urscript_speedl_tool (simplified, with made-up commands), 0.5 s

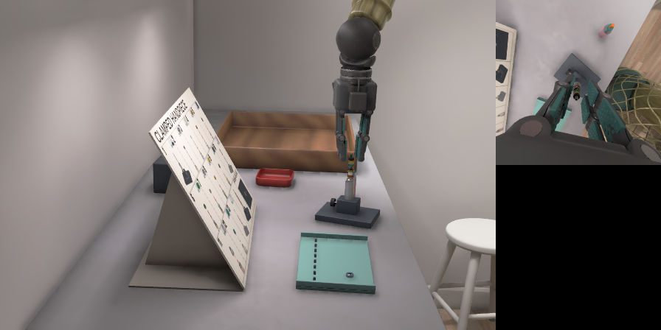R 222 347 1322, 0 100 1, 100 0 2, 23. Camera 497, 0 28 96, 100 -2 0

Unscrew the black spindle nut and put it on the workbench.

speedl(in_tool([0.001, 0.000, 0.001, 0.00, 0.00, 0.00]), a=5)
rq_move(224)
